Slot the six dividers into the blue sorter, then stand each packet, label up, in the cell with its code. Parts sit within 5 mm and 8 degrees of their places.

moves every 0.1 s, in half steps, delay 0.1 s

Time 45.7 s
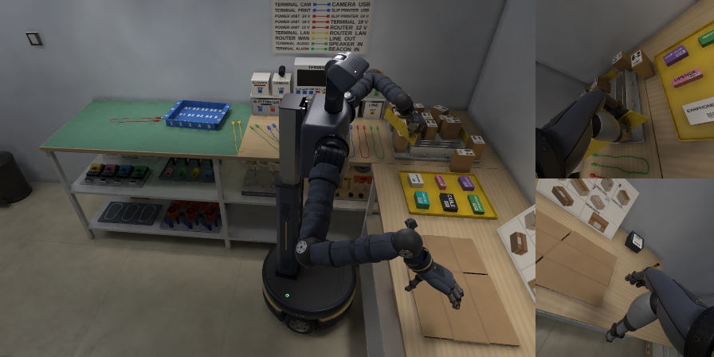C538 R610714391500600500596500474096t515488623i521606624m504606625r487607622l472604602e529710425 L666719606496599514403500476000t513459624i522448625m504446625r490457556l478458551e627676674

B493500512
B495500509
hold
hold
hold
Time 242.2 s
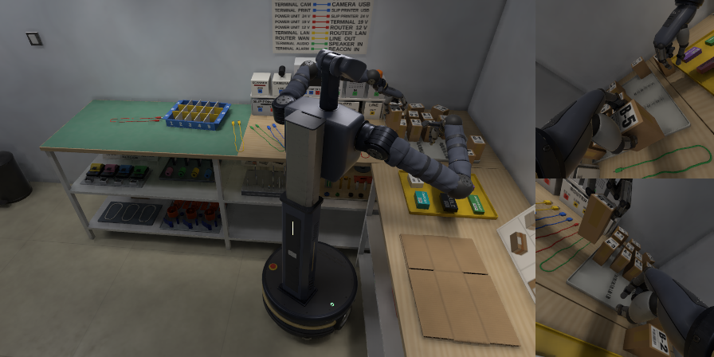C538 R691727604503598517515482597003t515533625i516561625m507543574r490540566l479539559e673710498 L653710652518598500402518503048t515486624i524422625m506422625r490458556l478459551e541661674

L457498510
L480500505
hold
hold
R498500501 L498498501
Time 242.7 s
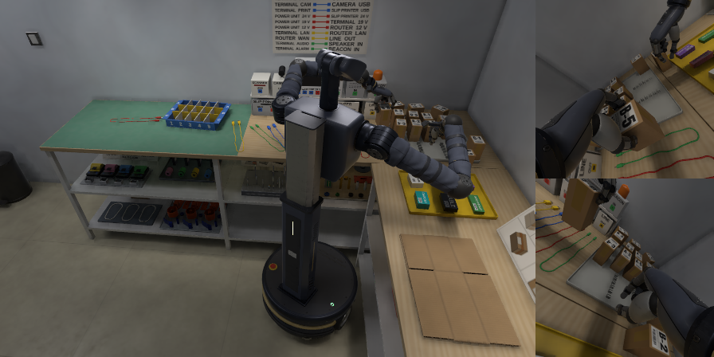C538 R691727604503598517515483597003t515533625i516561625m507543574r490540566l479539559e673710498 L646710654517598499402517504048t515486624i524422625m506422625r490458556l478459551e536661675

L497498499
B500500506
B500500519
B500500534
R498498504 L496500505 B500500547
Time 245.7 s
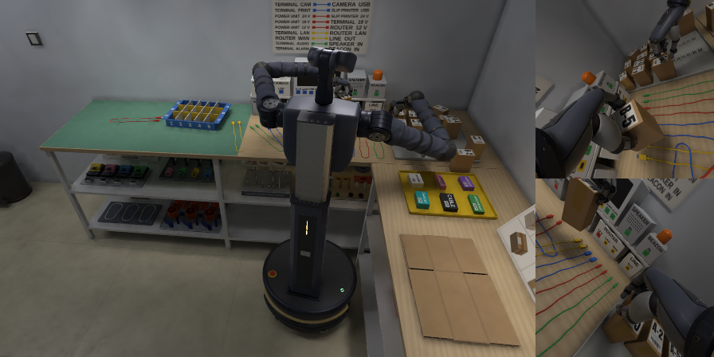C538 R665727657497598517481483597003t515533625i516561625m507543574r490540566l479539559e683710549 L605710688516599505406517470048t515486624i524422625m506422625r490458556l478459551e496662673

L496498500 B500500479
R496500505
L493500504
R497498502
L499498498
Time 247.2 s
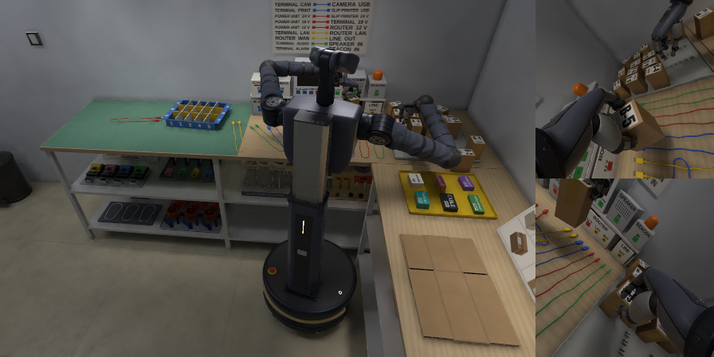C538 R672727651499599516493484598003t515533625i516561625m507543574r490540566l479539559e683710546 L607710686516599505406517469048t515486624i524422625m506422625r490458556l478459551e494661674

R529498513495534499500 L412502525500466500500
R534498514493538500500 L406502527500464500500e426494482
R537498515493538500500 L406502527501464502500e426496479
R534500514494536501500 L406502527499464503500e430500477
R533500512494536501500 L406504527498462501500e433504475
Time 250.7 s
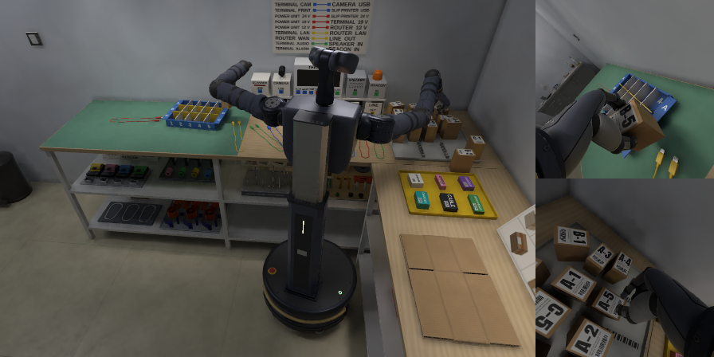C538 R721727670483598502598517487003t515533625i516561625m507543574r490540566l479539559e669695602 L432719739486599506589516457048t515486624i524422625m506422625r490458556l478459551e441672647

L419532528501468502500
L438524521501474502500
L461516512501484502500
L483506506501492502500
hold
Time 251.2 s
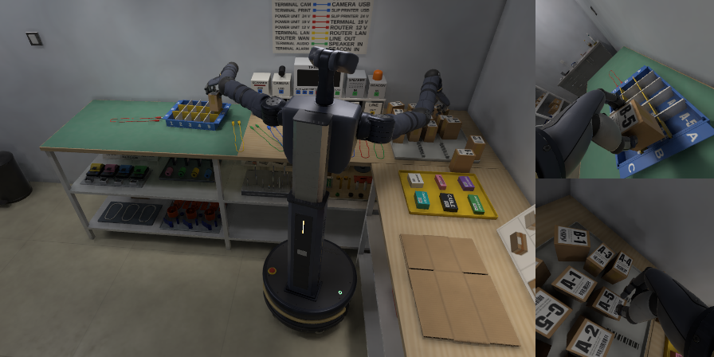C538 R721727670483598502598517487003t515533625i516561625m507543574r490540566l479539559e669695602 L415725744485599503596515478048t515486624i524422625m506422625r490458556l478459551e450674656

L500498500
hold
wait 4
R501500497
hold
R501500497
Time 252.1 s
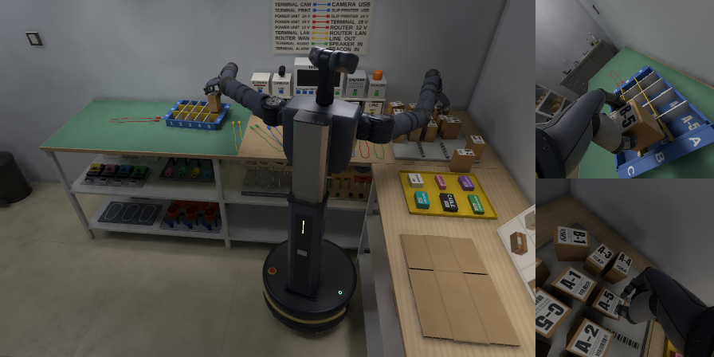C538 R721727670483598502598517487003t515533625i516561625m507543574r490540566l479539559e669695602 L414725744484599503596516478048t515486624i524422625m506422625r490458556l478459551e450674656

hold
hold
L502502499
L502506499
L502512499
L500514500
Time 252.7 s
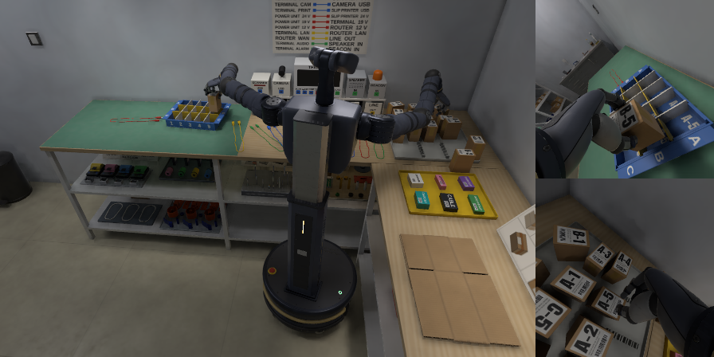C538 R721727670483598502598517487003t515533625i516561625m507543574r490540566l479539559e669695602 L415727744484599503596516478048t515486624i524422625m506422625r490458556l478459551e450674656

L500516500497502499500
L500518500
L498516501500500500500
L497514499
L497514499
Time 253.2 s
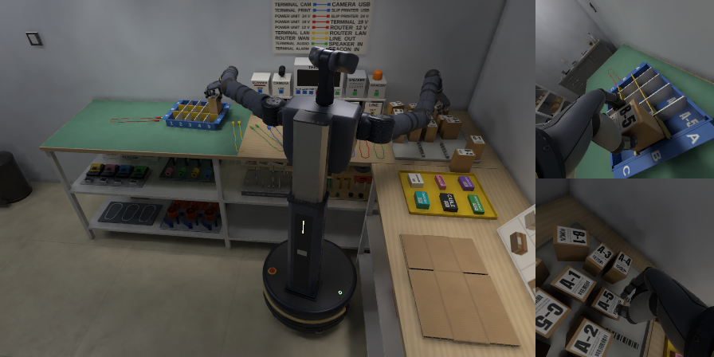C538 R721727670483598502598517487003t515533625i516561625m507543574r490540566l479539559e669695602 L414732744485599502596516478048t515486624i524422625m506422625r490458556l478459551e451676657

L499514498
L500510500
L500506500
hold
hold
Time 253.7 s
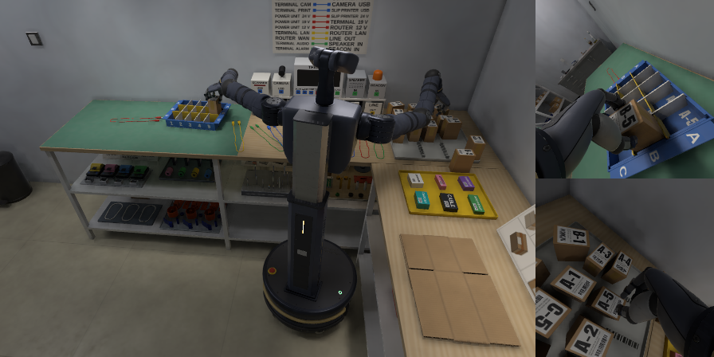C538 R721727670483598502598517487003t515533625i516561625m507543574r490540566l479539559e669695602 L414734744485599502596516478048t515486624i524422625m506422625r490458556l478459551e451677657

hold
hold
L502498499
Le504492502
L502498499
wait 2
L500498500
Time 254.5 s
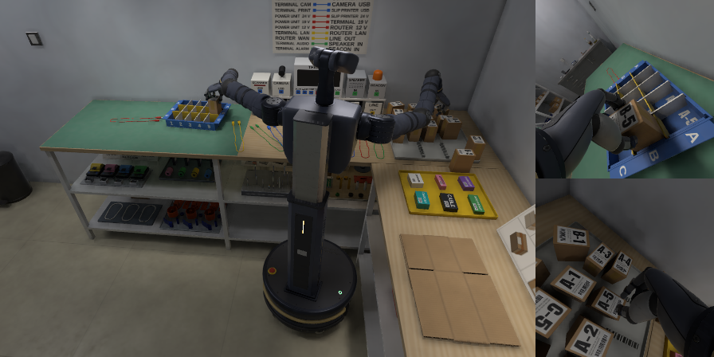C538 R721727670483598502598517487003t515533625i516561625m507543574r490540566l479539559e669695602 L414734744484599502596516478048t515486624i524422625m506422625r490458556l478459551e451677657

hold
L502506499
L502514499
L502524499
L500532500
L500532500
L500528500
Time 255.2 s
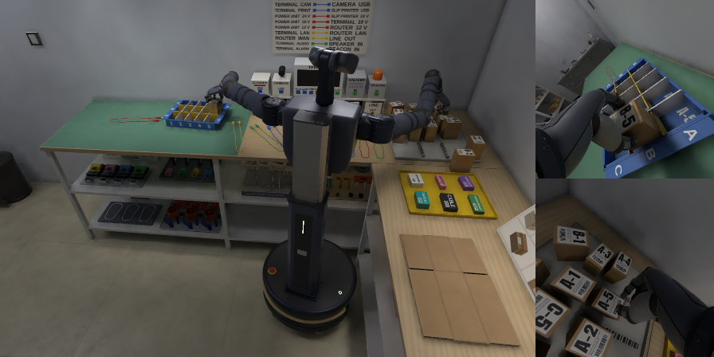C538 R721727670483598502598517487003t515533625i516561625m507543574r490540566l479539559e669695602 L414740744485599502596516478048t515486624i524422625m506422625r490458556l478459551e452680658

L501518497
L502508499
hold
hold
L500502500
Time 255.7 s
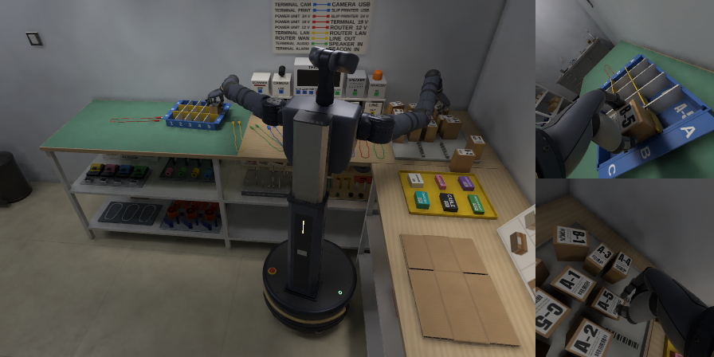C538 R721727670483598502598517487003t515533625i516561625m507543574r490540566l479539559e669695602 L415743744484599502596516478048t515486624i524422625m506422625r490458556l478459551e453681659

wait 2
Rt500495501i500507502m499500504
Rt500482503i500520503m499504521
Rt500467501i503531501m498525542
Rt500462497i507535497m499549544
Rt501472496i507526496m499557527
Ri505514497m502535508
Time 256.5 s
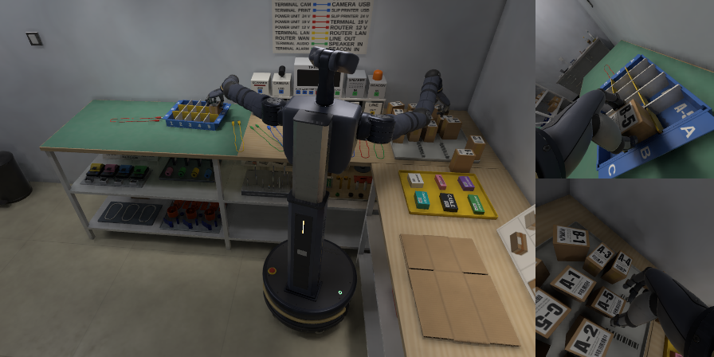C538 R721727670483598502598517487075t515497625i520598626m504578623r490540566l479539559e669695602 L415743744484599502596516478048t515485624i524422625m506422625r490458556l478459551e453681659

Rm502518500 Lt501475495i498512499m500514496r500499500
hold
Rt500499500 Lt500481497i499509499m500510497
Lt500493499i500503499m500504499
Rm500501500 Lt500501500i501499500m500499500r500501500
Lt500502500i500498500m500498500
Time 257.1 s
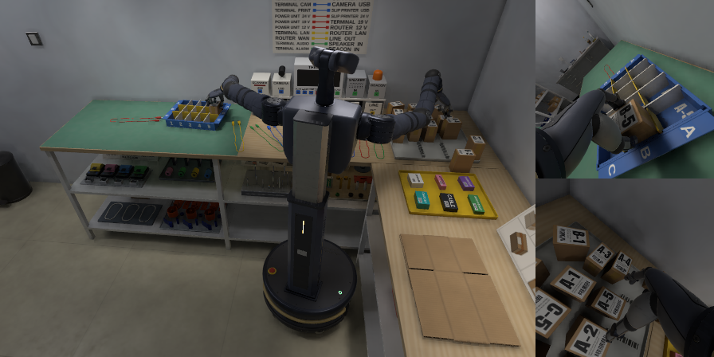C538 R721727670483598502598517487096t515487623i524606624m506606625r490540566l479539559e669695602 L415744744485599502596516478052t515487624i523420625m506420625r490458556l478459551e453681659

Lt500503500i500497500m500497500
Lt500504500i500496500m500497500
Lt500504500i500495500m500496500r500501504l500501501
Li500497500l500502505
Lt500501500r500501507
hold
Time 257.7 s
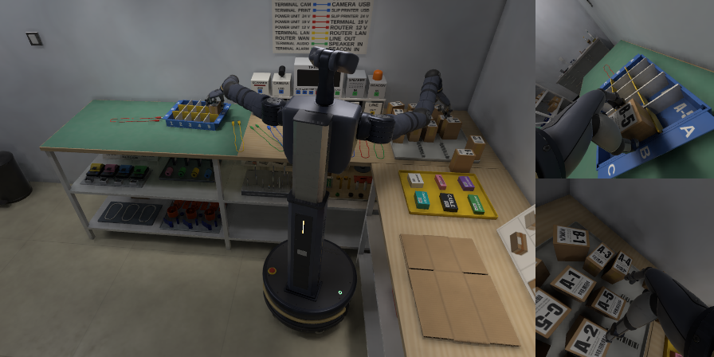C538 R721727670483598502598517487096t516487623i524606624m506606625r490540566l479539559e669695602 L415744744485599502596516478061t515492624i523415625m506416625r490459560l478460554e453681659

Lr500501504l501500504
L500492500r500500502l501500504
L500480500r500500502l501501502
L502462496l500500501
Re500500500 L509448492l500500501e484470489
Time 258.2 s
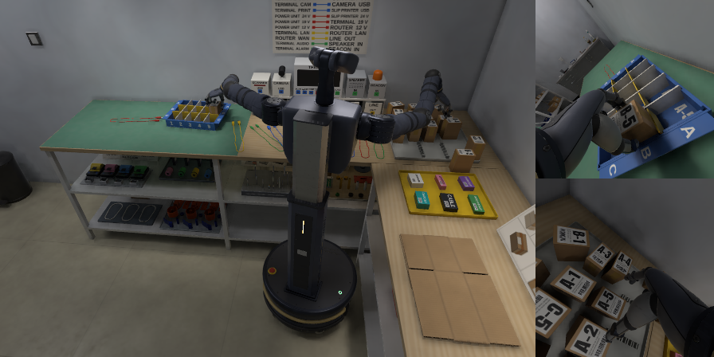C538 R721727670483598502598517487096t516487623i524606624m506606625r490540566l479539559e669695602 L415741744485599502596516478061t515492624i523415625m506415625r490460565l479461559e452679658

L527448483
L549458473
L568474461
L581486453
L589494450
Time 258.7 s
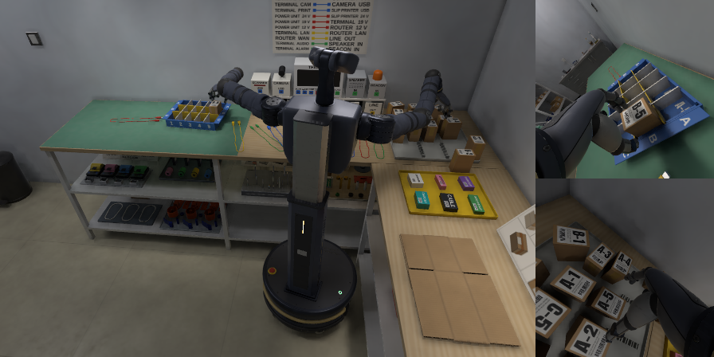C538 R721727670483598502598517487096t516487623i524606624m506606625r490540566l479539559e669695602 L426731738484599503596516478061t515492624i523415625m506415625r490460566l479461560e444674651

L589494450
L591496449
L590494448e498492497
L591494449
L589494450
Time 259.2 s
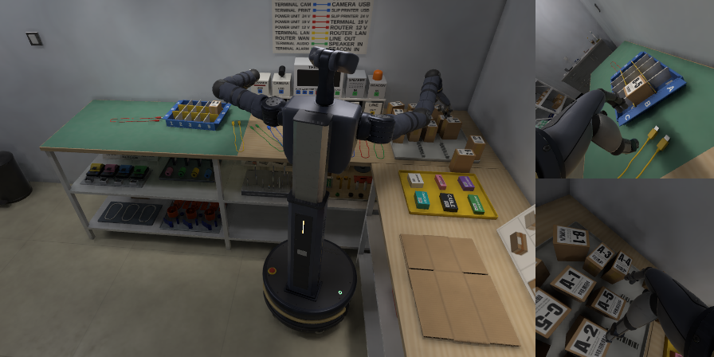C538 R721727670483598502598517487096t516487623i524606624m506606625r490540566l479539559e669695602 L450729724484599503596516478061t515492624i523415625m506415625r490460566l479461560e442673648

L587496451
L581498456
L562498467
L540498478
L520500488
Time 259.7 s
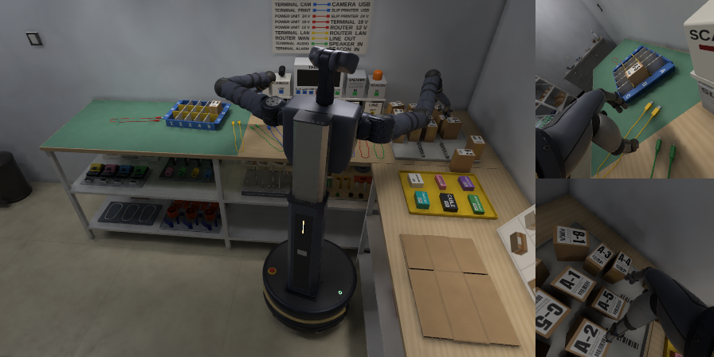C538 R721727670483598502598517487096t516487623i524606624m506606625r490540566l479539559e669695602 L470727713484599503596516478061t515492624i523415625m506415625r490460566l479461560e445673651

hold
hold
hold
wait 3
L500502500
hold
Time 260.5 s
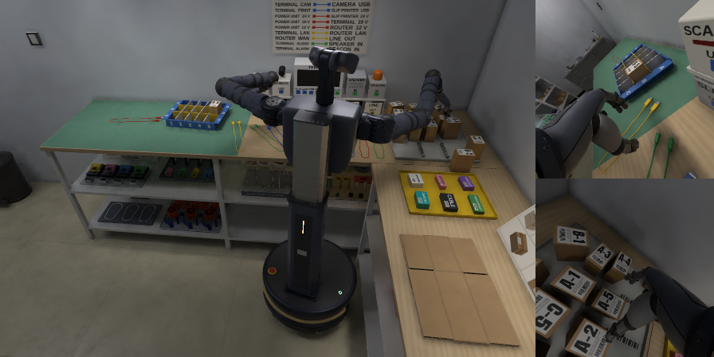C538 R721727670483598502598517487096t516487623i524606624m506606625r490540566l479539559e669695602 L471728712485599502596516478061t515492624i523415625m506415625r490460566l479461560e445673651

hold
hold
R500502500t499510501i500492501m500492500 Lt500508500i500492500m500491500
R500504500t499514501i500488501m500488500 Lt500513500i500487500m500486500
R500510500t500514501i500487500m500488500 Lt500512500i500488500
R500514500i500489500m500488500
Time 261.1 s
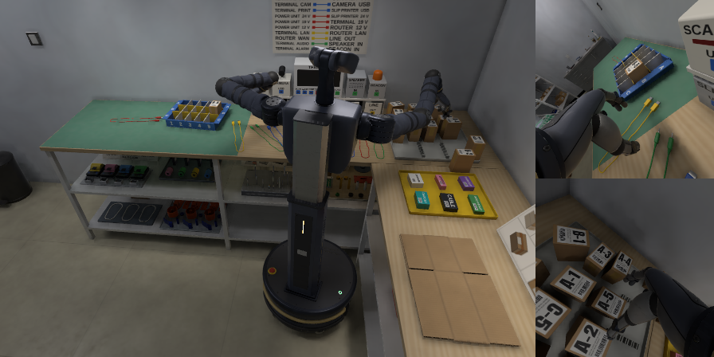C538 R721728670483598502598517487084t514497624i523596625m506597625r490540566l479539559e669695602 L471728712485599502596516478081t515501625i523405626m506405625r490460566l479461560e445673652

R500516500t500507501i500495500m500495500
R500516500t500501498i500496500m500495500
R500518500t500501498m500497500
R500518500t500497500i500496500m500496500
R500518500t500508500i500494500m500493499r500500498l500500499
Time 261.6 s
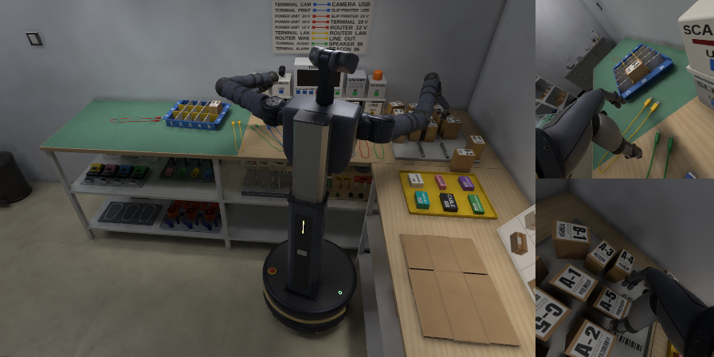C538 R721732670483598502598517487066t515505624i523587625m506587625r490540566l479539559e669697601 L471728712485599502596516478089t515505624i523401625m506402625r490460566l479461560e445673652

R500516500t500504500i500498500m500499500r499500500l501500500
R500518500t500511499i500496500m500497499r500500498l500500499
R500520500t500498499i500503500m500503500r500500501l500500501
R500528500t500496500
R500534500i500504500
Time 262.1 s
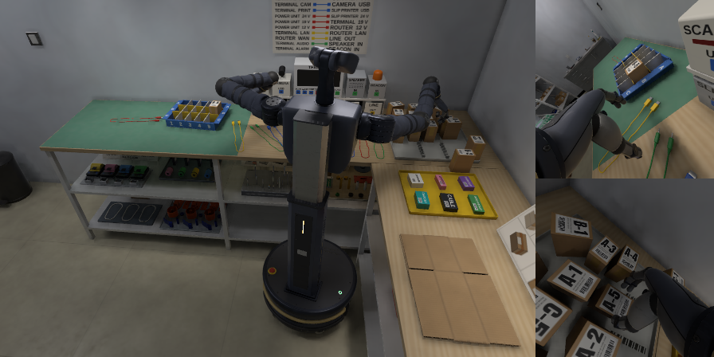C538 R721737670483598502598517487057t515511624i523583625m506584625r490540565l479539559e668700601 L471728712485599502596516478089t515505624i523401625m506402625r490460566l479461560e445673652

R500538500t500498500
R500534500
R500526500
R500516500
hold
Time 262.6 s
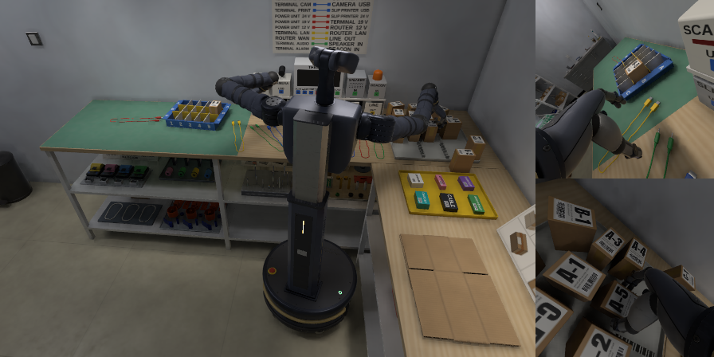C538 R721746670483598502598517487063t515508624i523586625m506586625r490540566l479539560e667703601 L471728712484599502596516478089t515505624i523401625m506402625r490460566l479461560e445673652

hold
hold
R497500499t500506500i500495500m500495500
R496500500
Rt500506500i500495500m500495500
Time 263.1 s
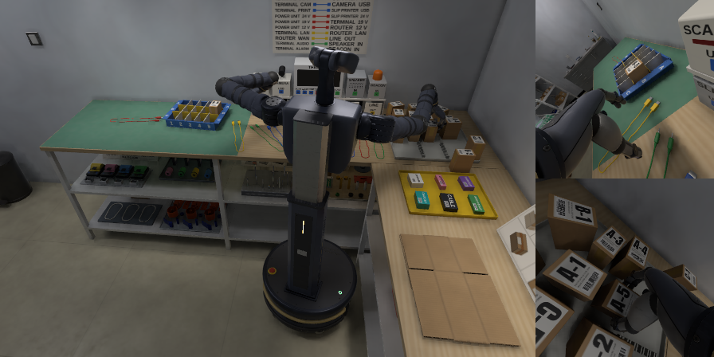C538 R720746670483598502598517487056t515511624i523582625m506582625r490540566l479539560e667703601 L471728712485599502596516478089t515505624i523401625m506402625r490460566l479461560e445673652

R497498499t500500501i500495500m500495500
Rt500499500i500495500m500495500
Rt500504500i500499500m500499500
Rt501516498i500497500m500497499r500500498l500500498
Rt502526496i499493499m500493498r500500497l501500497 L502498499
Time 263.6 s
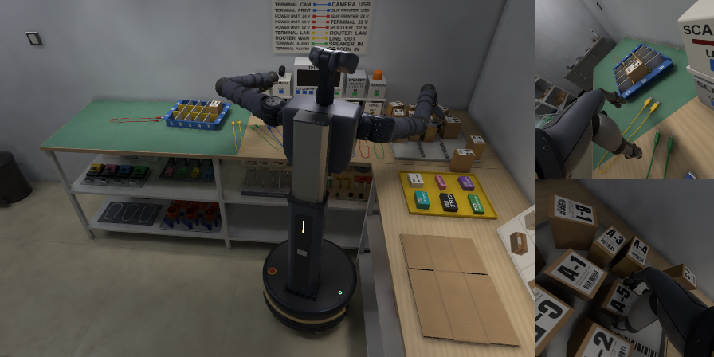C538 R720746670483598502598517487051t515513624i524579625m506580625r490540566l479539559e667704600 L471728712484599502596516478089t515505624i523401625m506402625r490460566l479461560e445673652

Rt502525495i499489498m500489497 L514500496502502499500e504490502
R502498499t502525495i499486498m500486497r500500497l501501497 L531500493504506495500
R502490499i499485498r500500497 L553498487509510492500
R500480500t501524495l500500498 L572498480510512489500
R500458500i499486498r500500497l500500498 L583500478511514487500
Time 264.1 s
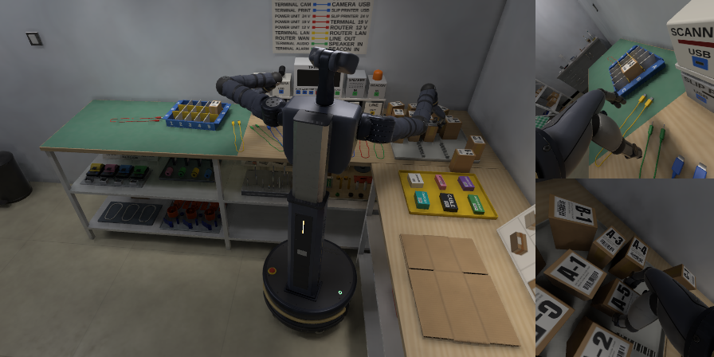C538 R720744670483598502598517487048t515515624i524579625m507579625r490540561l479540555e667703600 L482728710490599508595512472089t515505624i523401625m506401625r490460566l479461560e446672653

R500438500e510470501 L587500477512514486500
R500420500i499487498r500501497l500501498 L590500475512516486500
R499412498 L590500475512516486500
R486416492 L585500479511514484500e527496521
R472426484m499487497r500501498l500501498 L577502481510514485500e526492519
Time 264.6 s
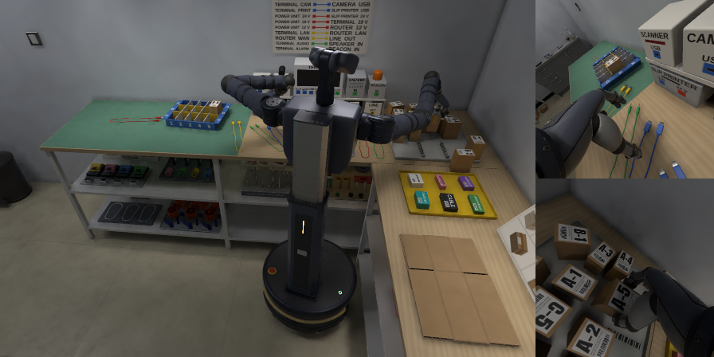C538 R719724669483598502598517487048t515515624i524579625m507579625r490541558l479541552e670695601 L506728705505598520592504460089t515505624i523401625m506401625r490460566l479461560e453672658

R452444471 L559500485507512489500
R436458460e521524457 L540498489505508492500
R429470457500498500500t502525495r499502499e542494435 L519498493
R431480460e555456422 L505500497
R431488456e553436426
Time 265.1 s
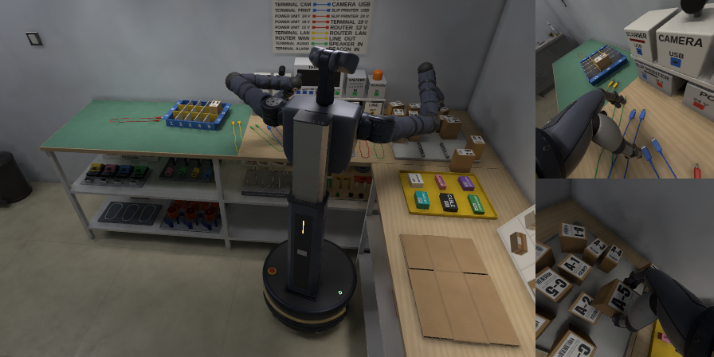C538 R704714661484599503598516488048t515515624i524579625m506579625r490543556l478541551e679694588 L516728702512597523589500455089t515505624i523401625m506401625r490460566l479461560e457670661

R423490451e543432432
R416490446e533436438
R412494444e523444449
R413496445e517448459
R417500448e509456469 Le500498500
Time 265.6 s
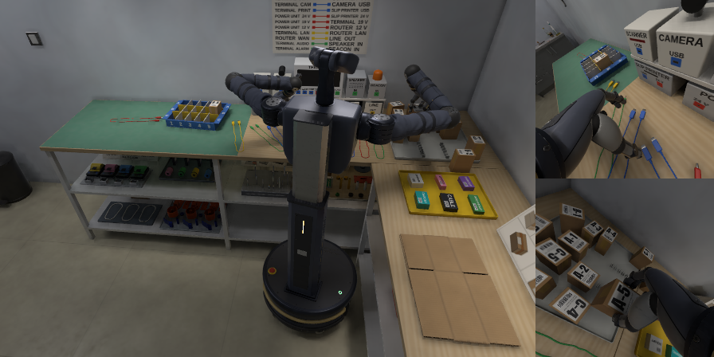C538 R682712647484599503598516488048t515515624i524579625m506579625r490543556l478541551e687678573 L516728702512597523589500455089t515505624i523401625m506401625r490460566l479461560e456670661

R425500454e505468478
R444500466e503478486
R467500480e501484495 Le503506501
R486500492e498490501
hold
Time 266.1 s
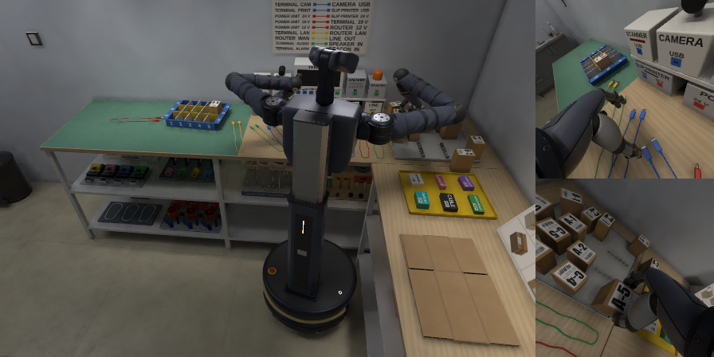C538 R670712639484599503598517487048t515515624i524579625m506579625r490543556l478541551e688673570 L516728702512597523589500455089t515505624i523401625m506401625r490460566l479461560e456671661

hold
hold
B500500499
B500500494
B500500486
B500500476
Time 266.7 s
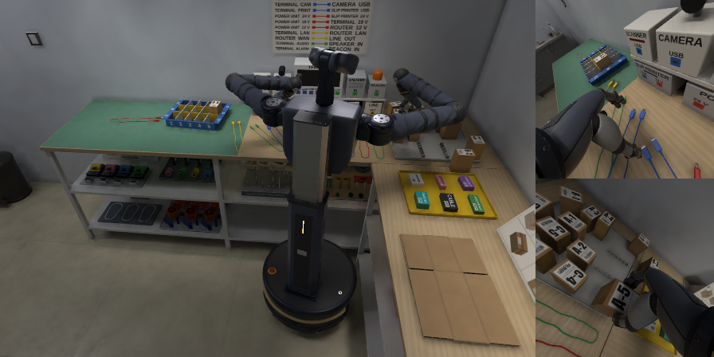C538 R670712638483599502598517486048t515515624i524579625m506579625r490543556l478541551e688672567 L517728703512597523589500454089t515505624i523401625m506401625r490460566l479461560e458671662

R502500496 L503500498 B500500468
B500500460
R501498497500502500500 L502498499 B500500453
B500500445
L503498501 B500500439
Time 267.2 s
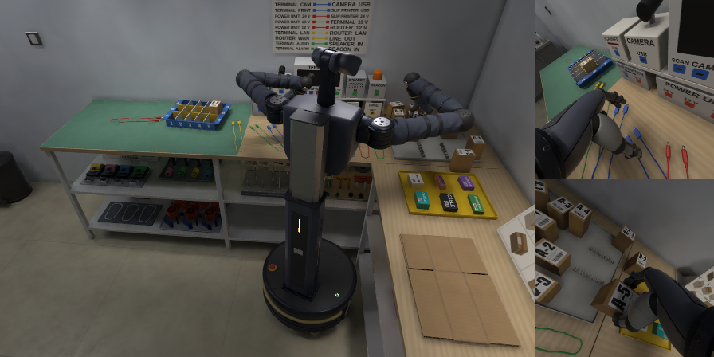C538 R681712620484599505595517472048t515515624i524579625m506579625r490543556l478541551e688672546 L538728706515597521582500442089t515505624i523401625m506401625r490460566l479461560e476671675

R501500497 B500500433
L502500499 B500500429
B500500424
B500500421
R499498498 B500500418
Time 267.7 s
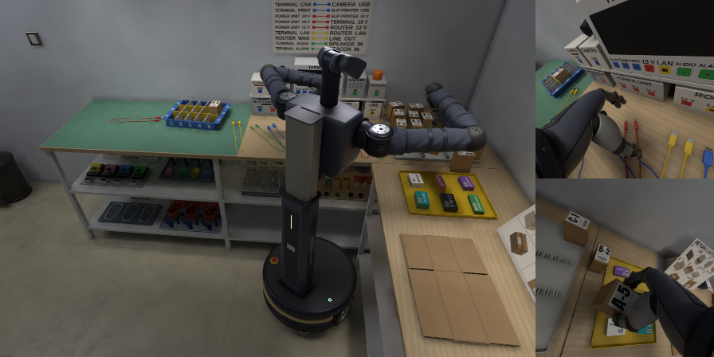C538 R693712583485599509584517449048t515515624i524579625m506579625r490543556l478541551e680673509 L578728703520597516564500423089t515505624i523401625m506401625r490460566l479461560e511671690

B500500416
B500500415
B500500415
B500500416
B500500418
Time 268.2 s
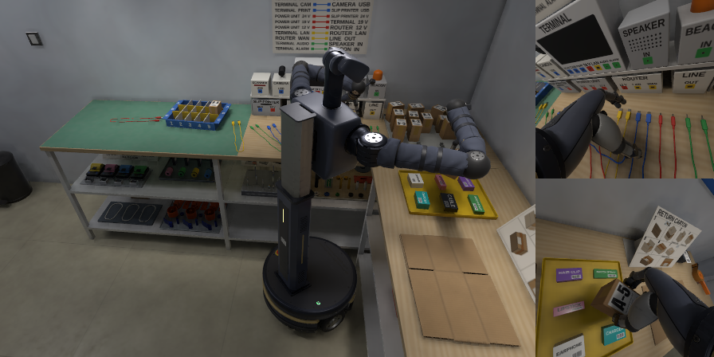C538 R695712538489599513564517425048t515515624i524579625m506579625r490543556l478541551e659673471 L622728687524597510537500407089t515505624i523401625m506401625r490460566l479461560e554671695

B500500421
B500500424
B500500428
B500500434
B500500440
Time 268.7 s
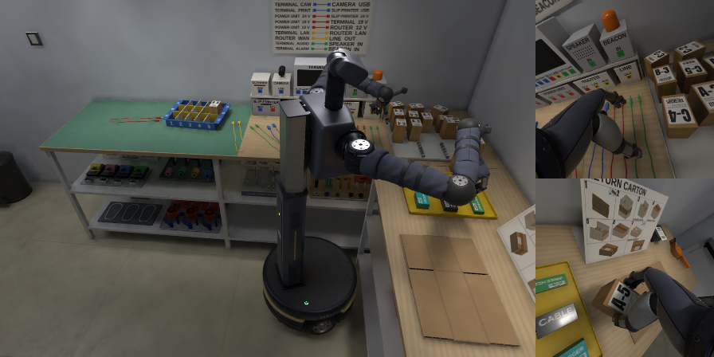C538 R684712498493599516541517410048t515515624i524579625m506579625r490543556l478541551e632673444 L656728662526597503510500400089t515505624i523401625m506401625r490460566l479461560e592671689

R499498503 B500500446
B500500453
L498500501 B500500461
R501498502 B500500469
L498500504 B500500477
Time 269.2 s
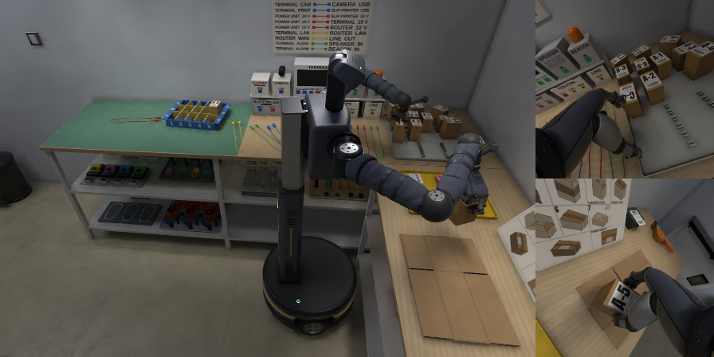C538 R671712475496599517524517405048t515515624i524579625m506579625r490543556l478541551e613673432 L673728641526597498492500400089t515505624i523401625m506401625r490460566l479461560e613671680

B500500486
R499500503
hold
R501498502
hold
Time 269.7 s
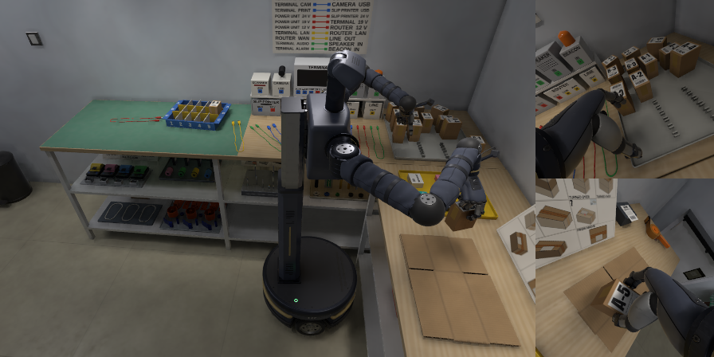C538 R669712471496599517521517404048t515515624i524579625m506579625r490543556l478541551e610673430 L675728637526597497489500401089t515505624i523401625m506401625r490460566l479461560e616671678

R500498500
hold
hold
L510500513
L522500529
L539500549
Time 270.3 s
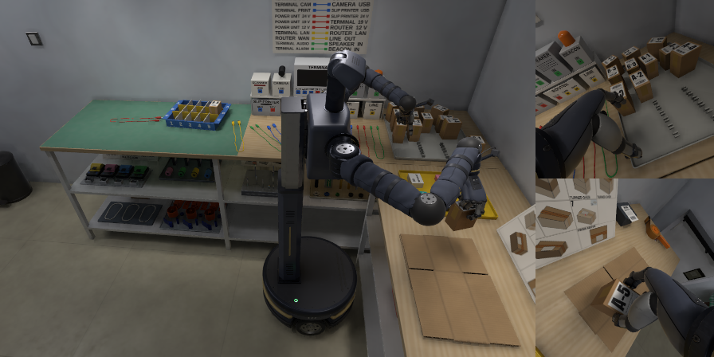C538 R669712471496599517521517404048t515515624i524579625m506579625r490543556l478541551e610673430 L677728639526597497489500401089t515505624i523401625m506401625r490460566l479461560e615672679

L553500564
L563500576
L567498583
L569498582e498498501
L569498582e507496496
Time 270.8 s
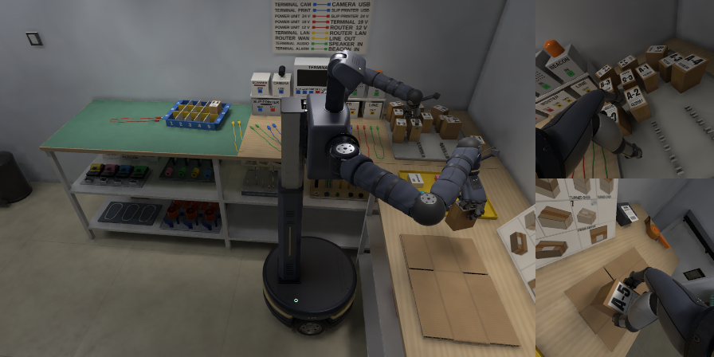C538 R669712471496599517521517404048t515515624i524579625m506579625r490543556l478541551e610672430 L692728657525597497489500401089t515505624i523401625m506401625r490460566l479461560e612672681

L569498582e515498491
L567500583e518498487
L567500583
L569496582
L568496578
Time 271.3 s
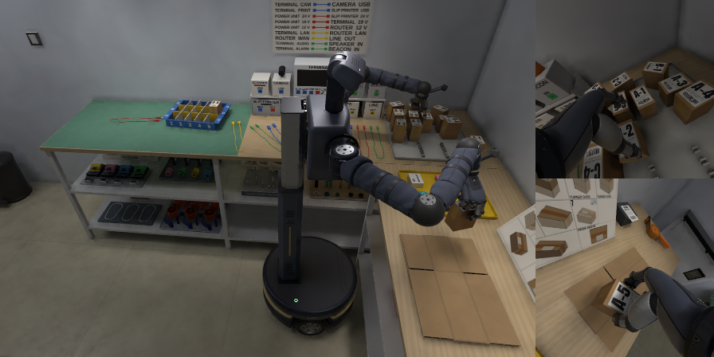C538 R669712471497599517521517404048t515515624i524579625m506579625r490543556l478541551e610673430 L710728679525597497489500401089t515505624i523401625m506401625r490460566l479461560e618672677

L561500573
L548500555
L531498535
L515498517
hold
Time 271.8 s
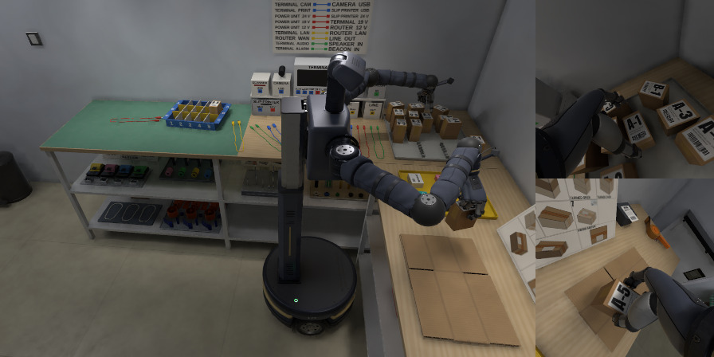C538 R669712471496599517521517404048t515515624i524579625m506579625r490543556l478541551e610673430 L722728694525597497489500401089t515505624i523401625m506401625r490460566l479461560e626674670

hold
hold
L500500500500498500500
hold
hold
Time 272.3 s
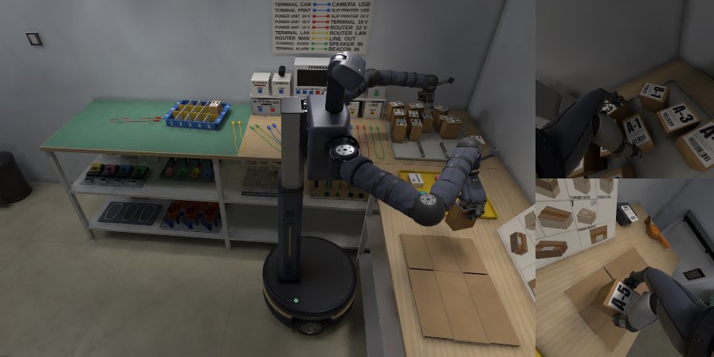C538 R669712471496599517521517404048t515515624i524579625m506579625r490543556l478541551e610673430 L722728695525597497489500401089t515505624i523401625m506401625r490460566l479461560e626675670

hold
Re496490498 L500514500
L501532497
L501552497
L502564499
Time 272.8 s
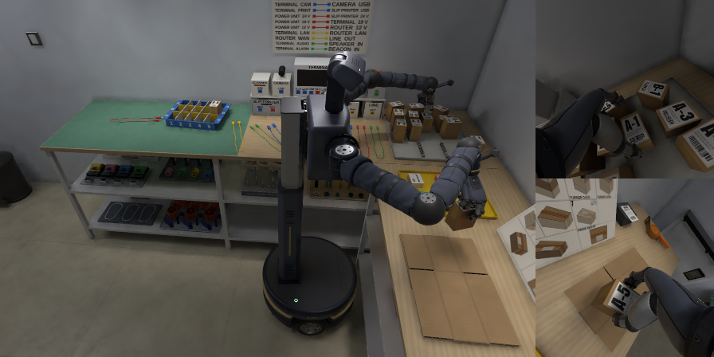C538 R669712471496599517521517404048t515515624i524579625m506579625r490543556l478541551e610672430 L722734694525597497489500401089t515505624i523401625m506401625r490460566l479461560e627677670

L502562499
L499550498
L497532499
L498518501
hold
